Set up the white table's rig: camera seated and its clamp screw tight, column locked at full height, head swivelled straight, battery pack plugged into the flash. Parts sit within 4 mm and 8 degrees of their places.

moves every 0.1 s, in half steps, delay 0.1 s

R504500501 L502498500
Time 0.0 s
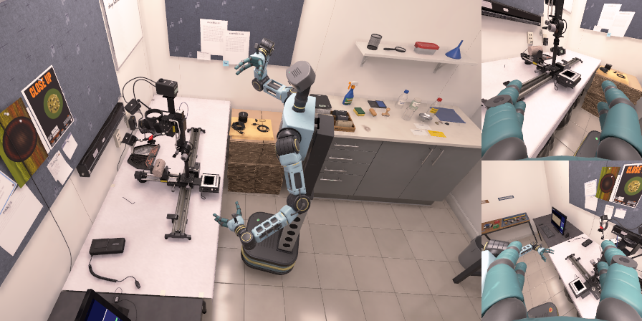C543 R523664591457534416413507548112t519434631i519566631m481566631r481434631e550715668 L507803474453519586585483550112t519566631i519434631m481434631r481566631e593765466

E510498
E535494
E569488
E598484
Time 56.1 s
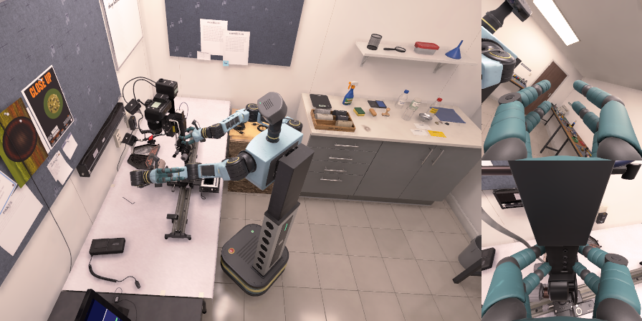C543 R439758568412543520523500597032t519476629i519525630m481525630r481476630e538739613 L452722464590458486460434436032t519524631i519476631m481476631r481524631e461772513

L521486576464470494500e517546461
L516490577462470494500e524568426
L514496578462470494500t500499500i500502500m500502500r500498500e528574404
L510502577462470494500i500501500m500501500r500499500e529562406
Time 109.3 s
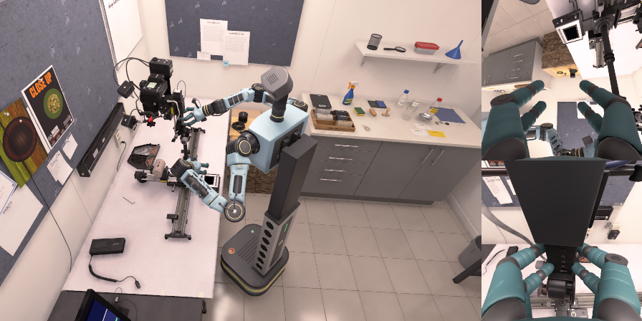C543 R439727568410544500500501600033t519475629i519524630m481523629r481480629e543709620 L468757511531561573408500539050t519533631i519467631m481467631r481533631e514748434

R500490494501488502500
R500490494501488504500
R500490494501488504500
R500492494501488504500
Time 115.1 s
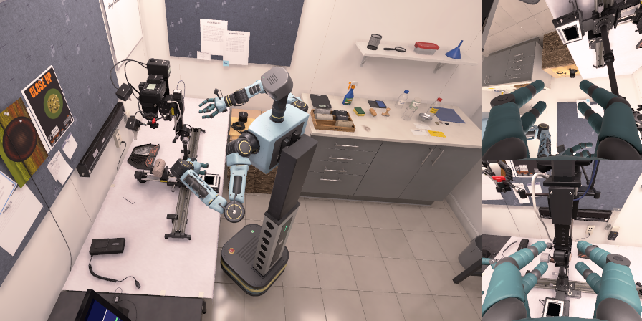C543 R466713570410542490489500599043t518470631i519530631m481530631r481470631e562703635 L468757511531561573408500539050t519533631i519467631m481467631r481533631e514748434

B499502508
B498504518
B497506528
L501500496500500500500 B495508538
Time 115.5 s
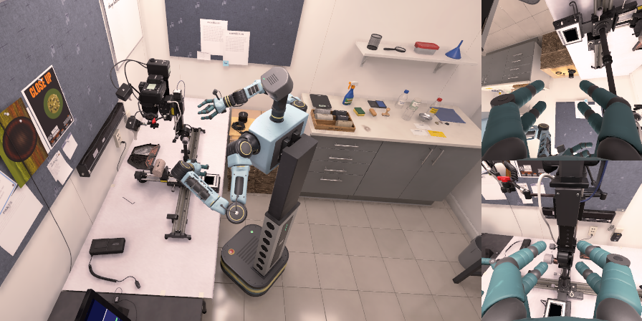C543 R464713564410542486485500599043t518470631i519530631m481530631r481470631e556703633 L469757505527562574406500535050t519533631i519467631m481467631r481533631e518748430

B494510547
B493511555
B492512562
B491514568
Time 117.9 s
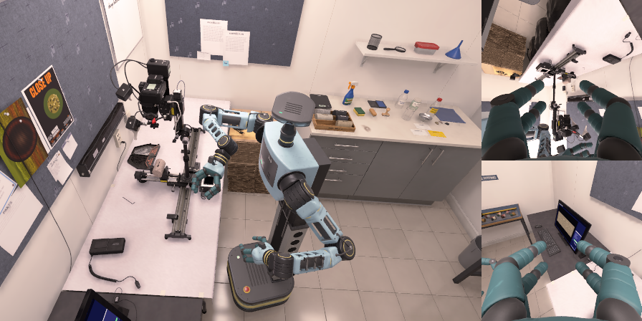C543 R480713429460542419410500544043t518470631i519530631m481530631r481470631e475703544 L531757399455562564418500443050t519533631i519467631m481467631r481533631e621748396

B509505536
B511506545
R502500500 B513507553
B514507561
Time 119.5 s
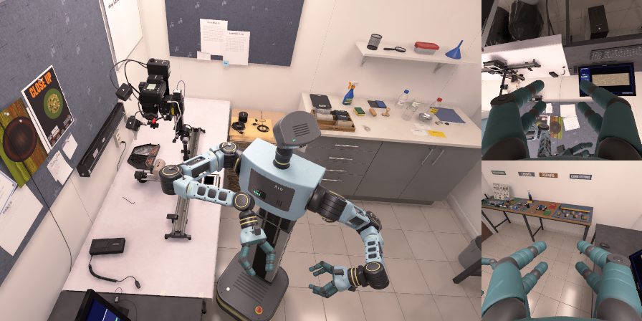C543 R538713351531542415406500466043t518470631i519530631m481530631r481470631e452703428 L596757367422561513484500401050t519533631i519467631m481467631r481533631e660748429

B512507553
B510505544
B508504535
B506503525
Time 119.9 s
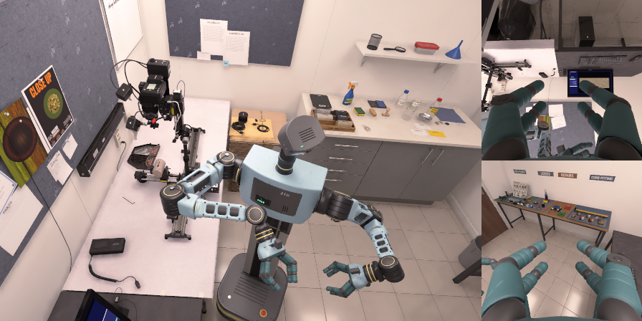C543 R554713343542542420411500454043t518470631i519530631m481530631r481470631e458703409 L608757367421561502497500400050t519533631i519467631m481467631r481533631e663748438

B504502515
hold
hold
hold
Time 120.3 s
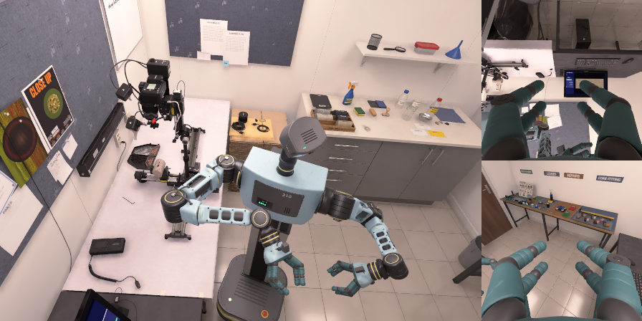C543 R556713342544542421413500452043t518470631i519530631m481530631r481470631e459703405 L611757367421562500500500400050t519533631i519467631m481467631r481533631e664748439

hold
hold
hold
E498500
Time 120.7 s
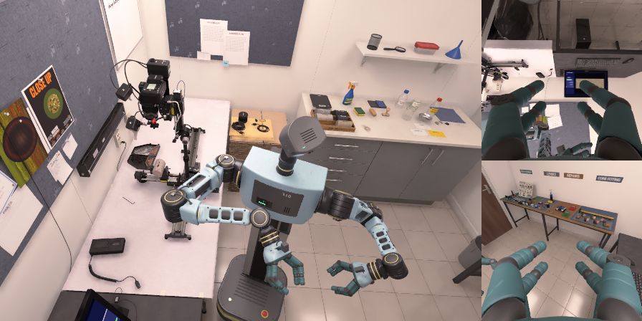C543 R556713342544542421413500452043t518470631i519530631m481530631r481470631e459703405 L611757367421562500500500400050t519533631i519467631m481467631r481533631e664748439

E486499
E465497
E439496
E412494
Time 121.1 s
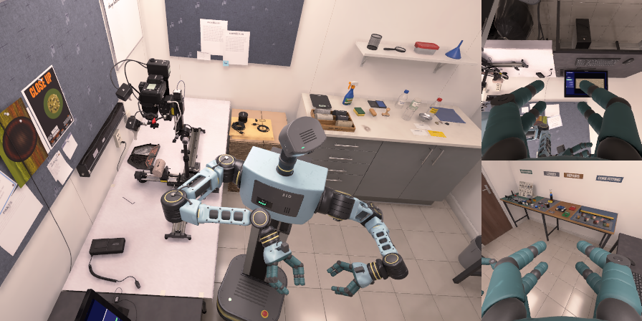C543 R556713342544542421413500452043t518470631i519530631m481530631r481470631e459703405 L611757367421562500500500400050t519533631i519467631m481467631r481533631e664748439

E386492
E364490
E345489
E331489
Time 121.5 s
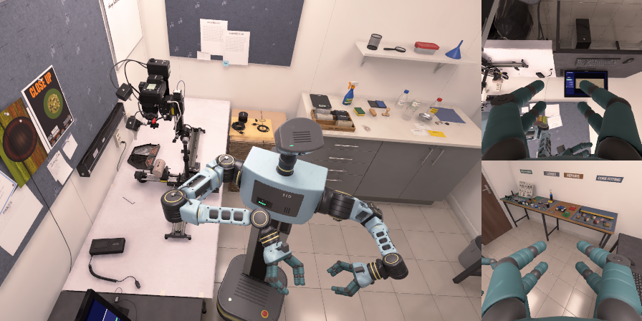C543 R556713342544542421413500452043t518470631i519530631m481530631r481470631e459703405 L611757367421562500500500400050t519533631i519467631m481467631r481533631e664748439

E323488
E320488
E322488
E329488
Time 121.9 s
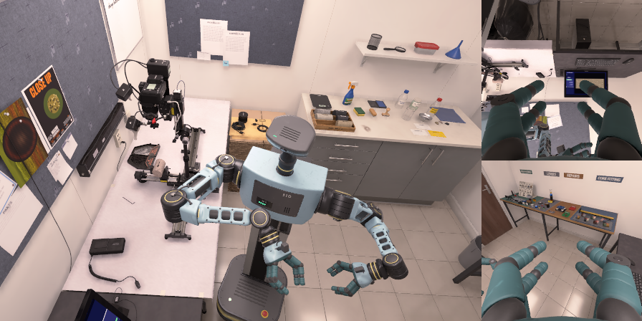C543 R556713342544542421413500452043t518470631i519530631m481530631r481470631e459703405 L611757367421562500500500400050t519533631i519467631m481467631r481533631e664748439

E341489
E358490
E380492
E405493
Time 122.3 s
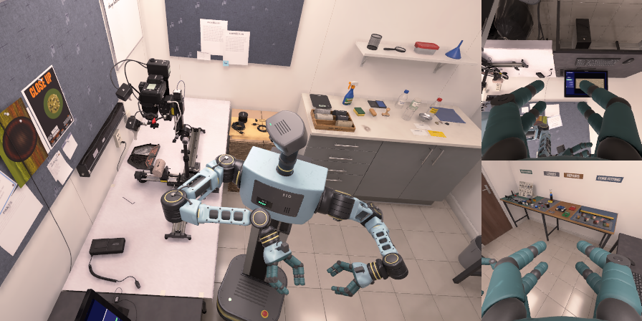C543 R556713342544542421413500452043t518470631i519530631m481530631r481470631e459703405 L611757367421562500500500400050t519533631i519467631m481467631r481533631e664748439

E434495
E462497
hold
hold
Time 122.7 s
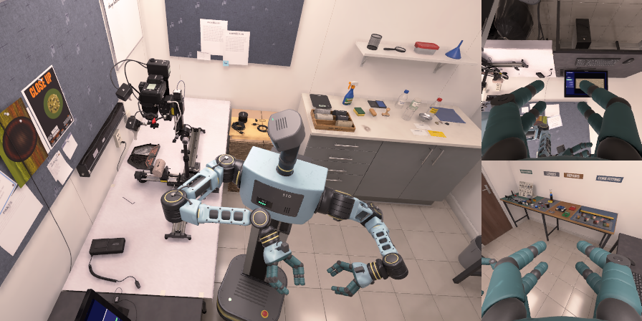C543 R556713342544542421413500452043t518470631i519530631m481530631r481470631e459703405 L611757367421562500500500400050t519533631i519467631m481467631r481533631e664748439

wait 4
R498500504
R498508504e500508500 L498508504e500508500
R498520504e500522500 L498520504e500522500
R498538504e500538500 L498538502e500538500
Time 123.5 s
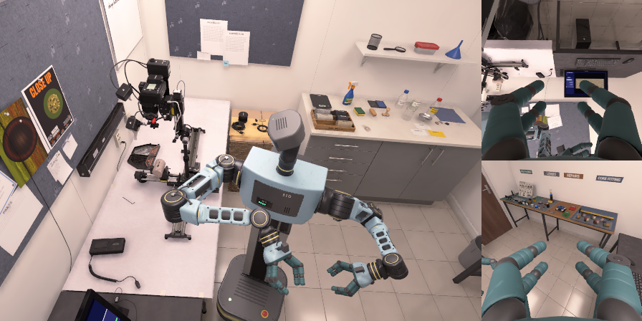C543 R556714342544542421413500452043t518470631i519530631m481530631r481470631e459704405 L611758367421562500500500400050t519533631i519467631m481467631r481533631e664749439

R498552502e500552500 L498552502e498548500
R498560502e500558500 L500560502e498552502
R498558502e500556500 L500558502e498554502
R498554504e500554500 L500554504e500552500
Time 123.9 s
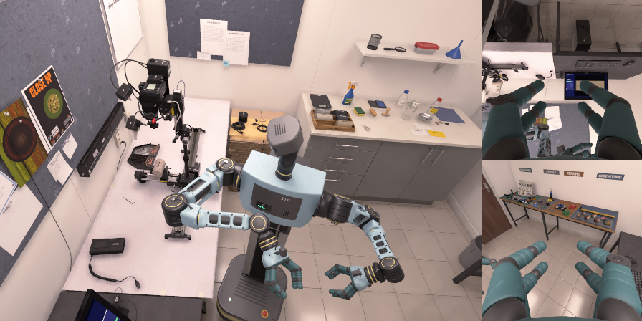C543 R556722342544542421413500452043t518470631i519530631m481530631r481470631e459713405 L611767367421561500500500400050t519533631i519467631m481467631r481533631e663757440

R498552504e500552500 L498550504e500552500
R498550504e500552500 L498550504e500552500
R498550504e500552500 L498550502e502552498
R498552504e500554500 L498552502e502554498
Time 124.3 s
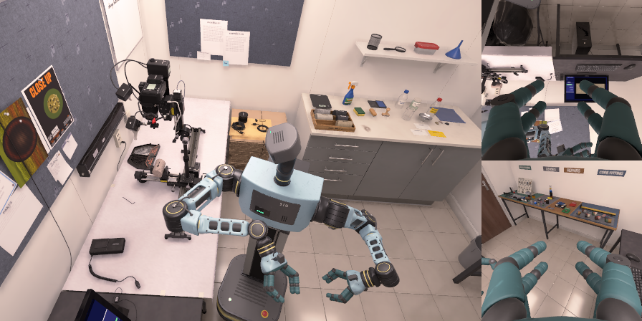C543 R556731342544542421413500452043t518470631i519530631m481530631r481470631e459722405 L611776367421561500500500400050t519533631i519467631m481467631r481533631e663766440

R500554504e500554500 L498554502e502554498
R500552504e502554500 L500552504e500554500
R500550504e502552500 L500550504e500554498
R498542502e500548500 L500542504e502552496
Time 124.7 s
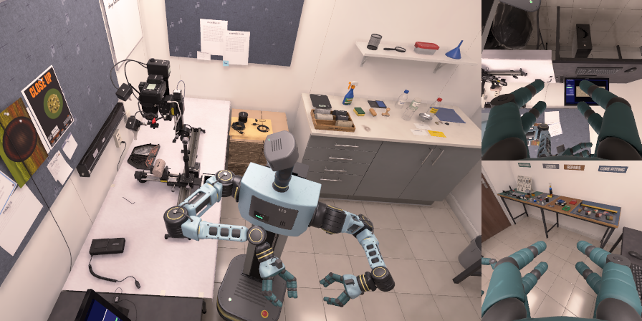C543 R556740342544542421413500452043t518470631i519530631m481530631r481470631e459731405 L611785367421562500500500400050t519533631i519467631m481467631r481533631e663775440

R498530502e500536500 L498530502e504542494
hold
hold
hold
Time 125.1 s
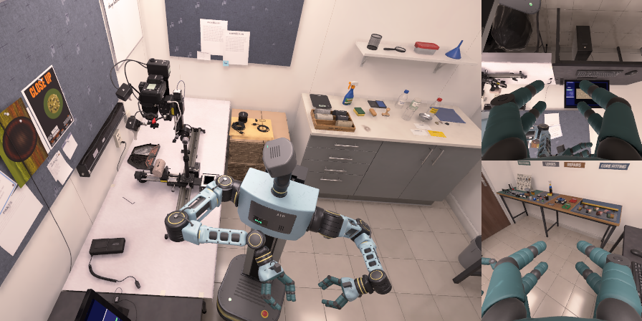C543 R556745342544542421413500452043t518470631i519530631m481530631r481470631e459735405 L611790367421562500500500400050t519533631i519467631m481467631r481533631e664780439

hold
R490504506502500502500
R478510509506500502500
R457522515510500506500
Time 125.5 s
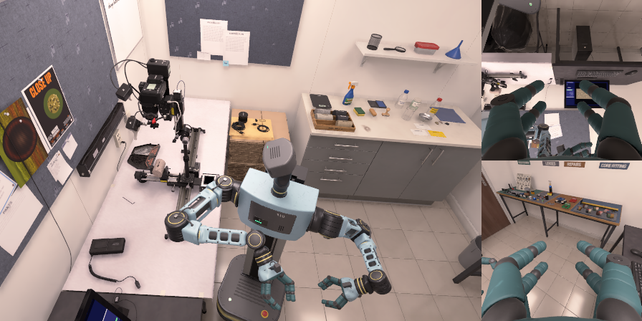C543 R555746343544544421413500452043t518470631i519530631m481530631r481470631e458735405 L611790367421562500500500400050t519533631i519467631m481467631r481533631e664780439

R437534522516500507500r500501500
R417548531520500511500
R403556535524500513500
R395562540526500513500
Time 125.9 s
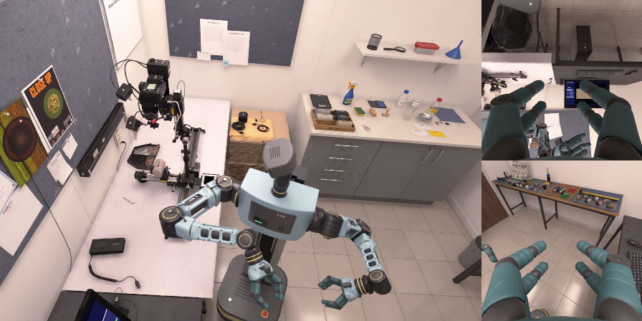C543 R543753347541553426413500452043t518470631i519530631m481530631r481470631e450736413 L611790367421561500500500400050t519533631i519467631m481467631r481533631e664780439

R393564542527500515500t500501500i500499500m500499500r500502500
R393564542526500513500r500501500
R395564542526500513500
R395564544526498513500
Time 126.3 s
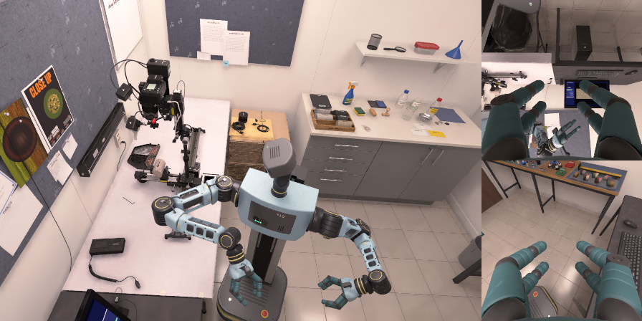C543 R525764353537566435413501452042t518471631i519529631m481529631r481471631e440739427 L610790367421561500500500400050t519533631i519467631m481467631r481533631e664780439

R395564546526498513500
R396564548526498513500
R396564548524498513500
R396564548524498513500
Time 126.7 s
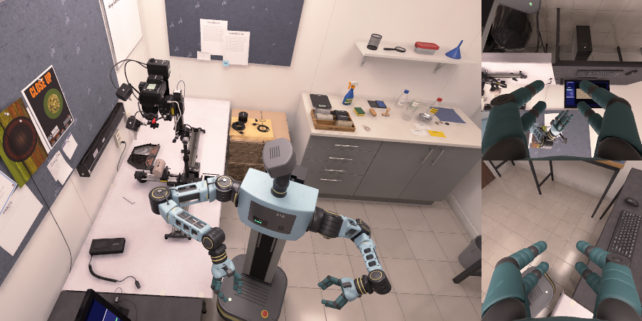C543 R508775361532577446413502451042t518471631i519529631m481529631r481471631e434741442 L610790367421562500500500400050t519533631i519467631m481467631r481533631e664780439

R398566548522498513500t500501500i500499500m500499500r500502500
R398564548522498513500r500501500
R398564548522496513500
R398564548522496513500
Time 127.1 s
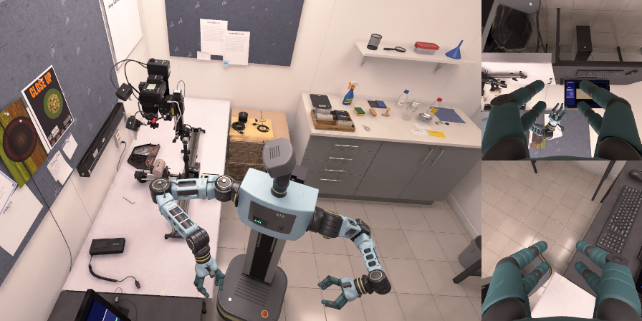C543 R491786368527586456414502449040t518472631i519528631m481528631r481472631e432742455 L610790367421562500500500400050t519533631i519467631m481467631r481533631e664780439

R398564548522496513500
R398562548520498513500
R398562548520498513500
R398562548520496513500
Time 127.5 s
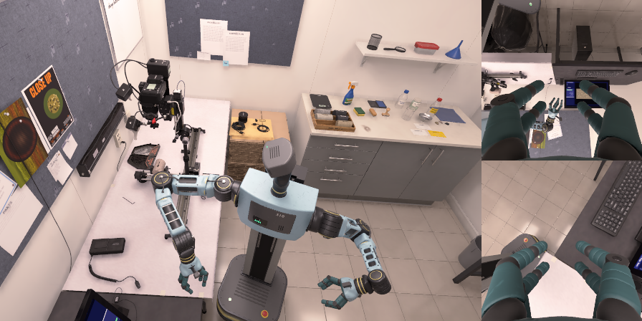C543 R473797376522592467415502448040t518472631i519528631m481528631r481472631e433742465 L610790367421562500500500400050t519533631i519467631m481467631r481533631e664780439

R398562548520496513500t500501500i500499500m500499500r500502500
R397560546518496513500r500501500
R397560546518496513500
R395560546518496513500
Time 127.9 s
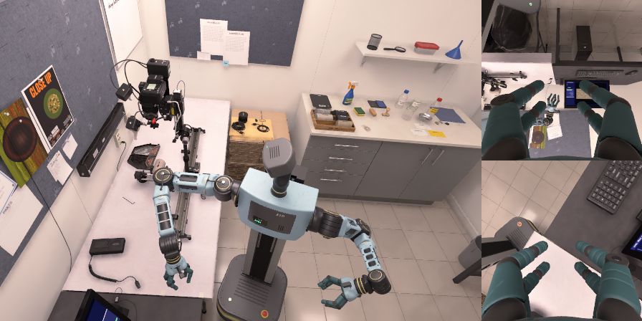C543 R456807384516596478416502446039t518473631i519528631m481528631r481473631e433742470 L610790367421562500500500400050t519533631i519467631m481467631r481533631e664780439

R393560546518496513500t500501500i500499500m500499500r500502500
R391560544518494513500r500500499
R389560544518494513500i500499500m500499500r500502500
R387560542516494513500r500499500
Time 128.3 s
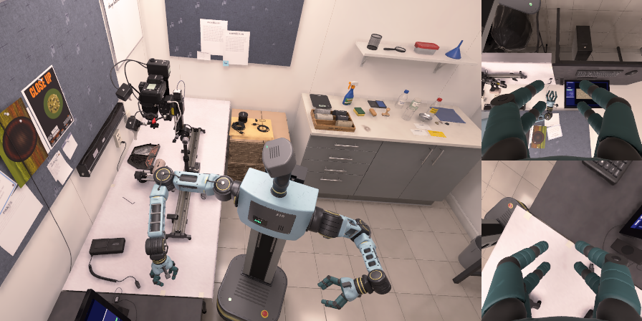C543 R438818391510599489418502443037t518473631i519527631m481527631r481474631e433743471 L610790367421562500500500400050t519533631i519467631m481467631r481533631e664780439

R387558542517494515500
R389556540517494515500r500499500e495506480
R391556538517494515500
R391554534515494516500
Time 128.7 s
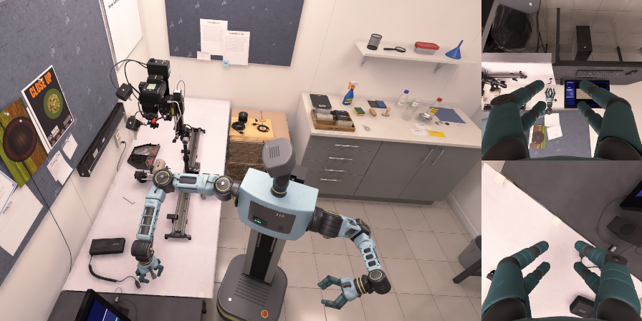C543 R419828398503600499420502441037t518473631i519527631m481527631r481473631e433745468 L610790367421562500500500400050t519533631i519467631m481467631r481533631e664780439

R393552532512494514500
R405554527510494514500
R421554523508496512500
R443554516506496510500r500501500
